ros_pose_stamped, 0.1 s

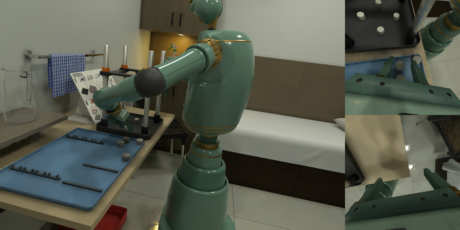R 331 -347 899, 0 0 -100, 0 -100 0, 110. L 382 224 842, -22 -61 -76, -94 35 0, 47. Base. Camera 24 1171 1231, 15 -94 -29, -98 -19 11
right_pose: {position: {x: 0.3306, y: -0.3471, z: 0.8991}, orientation: {x: -1.000, y: -0.001, z: 0.000, w: 0.001}}
right_gripper: {position: 0.1100}
left_pose: {position: {x: 0.3815, y: 0.2237, z: 0.8422}, orientation: {x: 0.537, y: -0.770, z: 0.198, w: 0.283}}
left_gripper: {position: 0.0467}
base: {forward: 0.0000, left: 0.0000, turn_left: 0.000}

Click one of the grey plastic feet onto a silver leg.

right_pose: {position: {x: 0.3304, y: -0.3472, z: 0.8990}, orientation: {x: -1.000, y: -0.001, z: 0.000, w: 0.001}}
left_pose: {position: {x: 0.3837, y: 0.2262, z: 0.8288}, orientation: {x: 0.538, y: -0.771, z: 0.196, w: 0.279}}
base: {forward: 0.0001, left: -0.0001, turn_left: 0.000}
